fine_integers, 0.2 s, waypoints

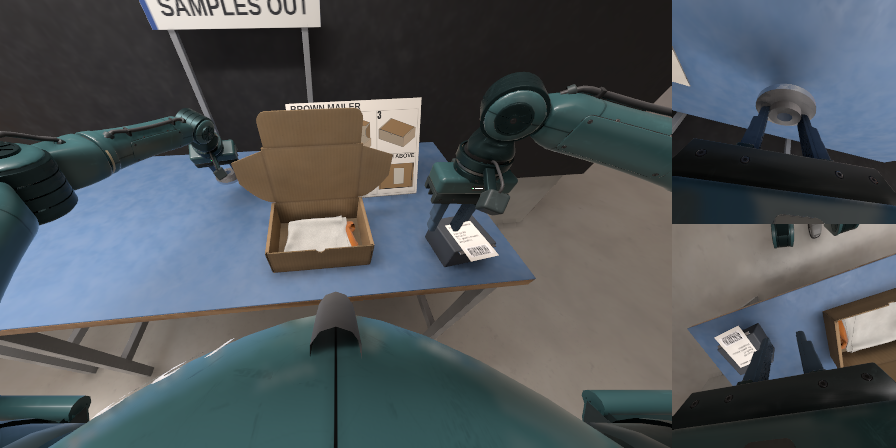R 387 -205 212, 1 1 -100, 0 100 1, 34. L 699 341 112, 45 12 -88, -25 97 1, 41. Base. Head 0 49. Camera 108 0 528, 66 0 -75, 0 -100 0
38722,-20467,21207,-68,31282,198,3418,69866,34099,11163,-3338,26338,909,4104,0,0,0,-6,8478

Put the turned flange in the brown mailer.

38706,-20452,21215,-68,31280,205,3418,70661,32813,11263,-2992,26374,822,2210,0,-250,215,-14,8468
